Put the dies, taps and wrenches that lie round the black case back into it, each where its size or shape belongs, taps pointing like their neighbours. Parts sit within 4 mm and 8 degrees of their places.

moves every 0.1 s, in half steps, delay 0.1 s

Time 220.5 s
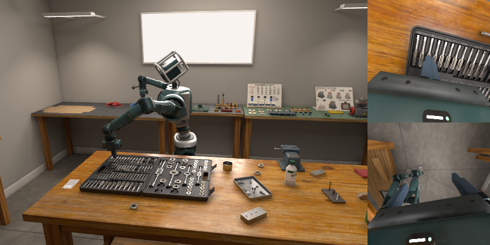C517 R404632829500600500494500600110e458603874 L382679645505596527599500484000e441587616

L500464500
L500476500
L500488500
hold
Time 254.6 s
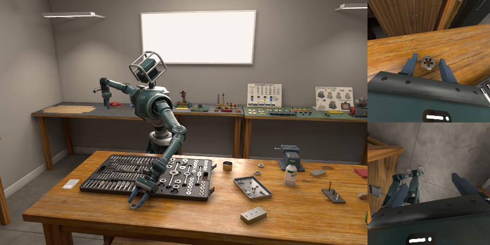C517 R331632795500600500455500589110e362603858 L433685521448556436422500563054e486632623

L500500500
L500498500500500500475
hold
L500500500
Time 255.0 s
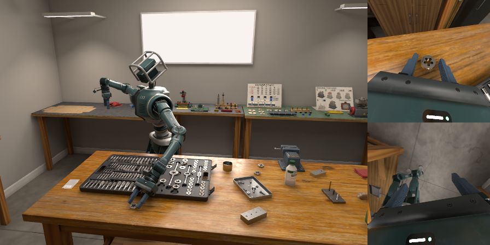C517 R331632795500600500455500589110e362603858 L433685520448556436422500563048e486633623

hold
hold
hold
hold
L500500500500500500490
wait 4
L500490500
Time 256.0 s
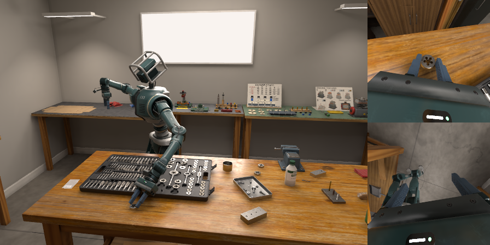C517 R331632795500600500455500589110e362603858 L433685520448556436423500563036e486633623

L502476501
L505458504500502500500
L509448513500504500500
L514456525500510500500
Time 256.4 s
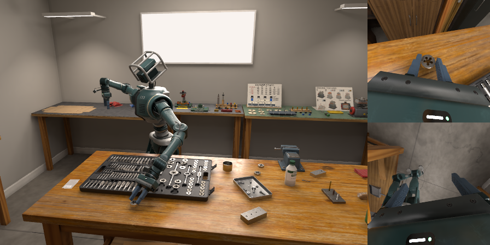C517 R331632795500600500455500589110e362603858 L434679521447556436423500564036e489628623

L520470537502516501500
L527478540501516503500
L535480551499520502500
L549486569500526500500
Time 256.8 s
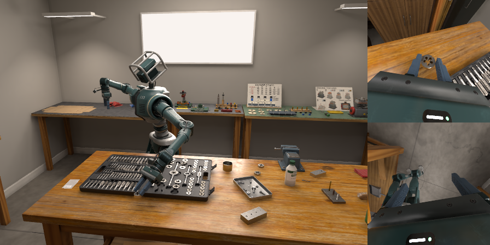C517 R331632795500600500455500589110e362603858 L439672529440556443430500572036e498626628

L557492579499528502500
L557496579499528502500
L552500575499528502500
L546502569499526502500
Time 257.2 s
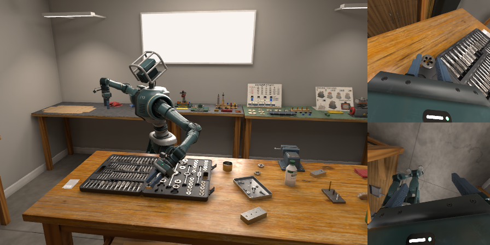C517 R331632795500600500455500589110e362603858 L451671546430556455446500584036e509633641

L539506561500522500500e515530541
L534508553500520500500e508530533
L527514540501516503500
L519518529501512503500
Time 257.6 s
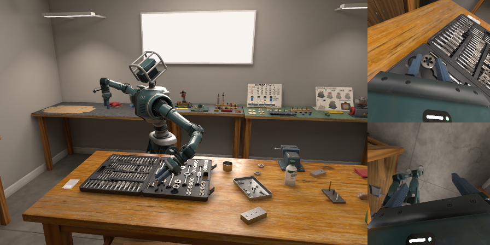C517 R331633795500600500455500589110e362603858 L460672558424556467460501592036e513639650

L511518519
L503516508
L499512502500502500500
hold
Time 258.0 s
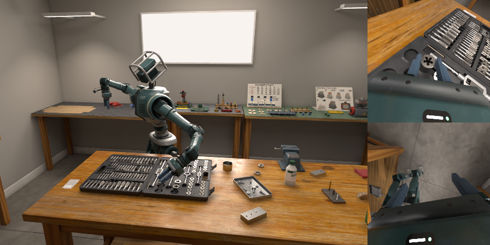C517 R331632795500600500455500589110e362603858 L461676562422556470464500593036e513642652

hold
hold
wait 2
L505504498
L511508496
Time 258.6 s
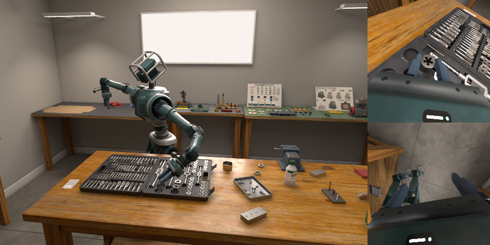C517 R331632795500600500455500589110e362603858 L462676562422556471465500594036e513642652

L508512497
L503514499
hold
hold
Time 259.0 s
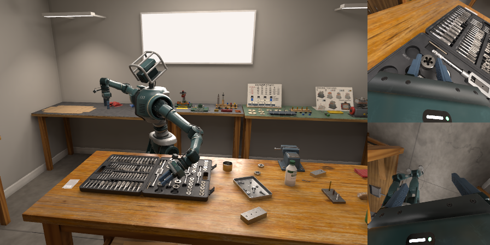C517 R331632795500600500455500589110e362603858 L463678561422555471465500594036e513642652

hold
L499494502
L499486502501498498500
L500484500
L500490500
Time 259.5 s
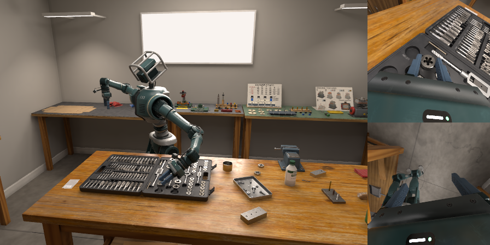C517 R331632795500600500455500589110e362603858 L463677562423556470464500593036e513642652

L500494500
hold
hold
hold
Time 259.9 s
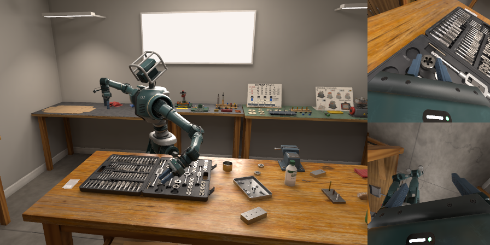C517 R331632795500600500455500589110e362603858 L463676562423556470464500593036e514641652

hold
L498502499
L498506499
L500510500
L500512500
L500508500
